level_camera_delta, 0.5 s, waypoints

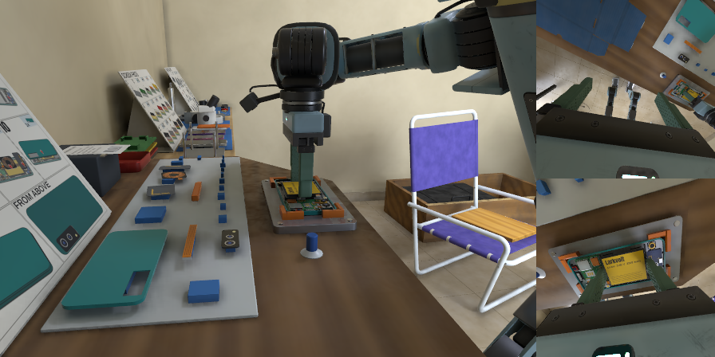R 53 194 606, 0 100 0, -10 0 100, 70. L 93 -58 235, 0 100 0, -35 0 94, 110. Base. Camera 226, 0 30 96, 100 1 0

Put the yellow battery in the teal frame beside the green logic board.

R500502500500500500515 L500500500 B500500500
